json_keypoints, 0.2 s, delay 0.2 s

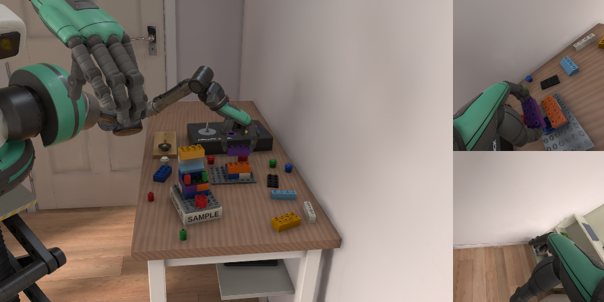R 536 -2 385, 0 0 -100, 100 0 0, 96, tips 15 -12 123, 21 106 124, 4 106 125, -13 107 122, -28 104 102. L 423 553 83, 1 0 -100, -76 -65 -1, 57, tips 15 -12 125, 24 -84 126, 7 -85 125, -10 -42 56, -22 -42 51. Base. Camera 905 -316 537, -46 78 -43, 85 53 4
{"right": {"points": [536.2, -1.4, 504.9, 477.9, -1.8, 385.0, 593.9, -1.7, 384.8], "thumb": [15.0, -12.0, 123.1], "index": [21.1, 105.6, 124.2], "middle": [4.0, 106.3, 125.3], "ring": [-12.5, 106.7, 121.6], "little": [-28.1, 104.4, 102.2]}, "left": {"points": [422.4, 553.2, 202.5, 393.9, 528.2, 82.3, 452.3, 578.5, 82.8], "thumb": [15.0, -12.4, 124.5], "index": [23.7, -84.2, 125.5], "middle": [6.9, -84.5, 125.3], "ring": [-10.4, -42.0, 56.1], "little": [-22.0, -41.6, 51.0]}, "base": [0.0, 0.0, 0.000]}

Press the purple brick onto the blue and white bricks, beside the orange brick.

{"right": {"points": [536.3, -1.5, 505.0, 478.1, -1.8, 385.1, 594.1, -1.7, 384.9]}, "left": {"points": [422.2, 551.7, 192.7, 399.1, 531.2, 72.7, 446.2, 571.8, 72.8], "thumb": [19.0, -58.0, 110.3], "index": [21.7, -59.3, 121.5], "middle": [6.1, -60.6, 119.3], "ring": [-10.6, -42.2, 55.9], "little": [-21.4, -41.1, 51.2]}}
